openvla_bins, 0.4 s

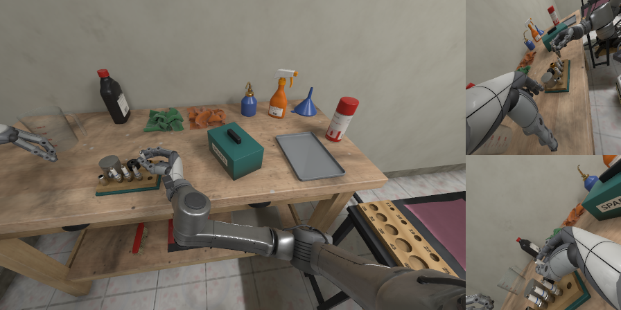R -256 9 545, -95 -20 22, 30 -64 70, 6, tips 17 40 134, 26 62 135, 7 63 135, -11 46 60. L -535 31 476, 0 74 68, -73 46 -50, 104, tips 9 10 133, 25 -112 135, 6 -113 135, -11 -113 131. Base. Head -8 42. Camera 647, 0 -74 -67

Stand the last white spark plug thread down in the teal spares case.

125 137 135 127 128 130 0 128 128 128 128 128 128 128 128 128 128 128 128 128 128 128 128 128 128 255 128 128 128 128 128 128 128 128 128 128 128 128 128 128 128 128 128
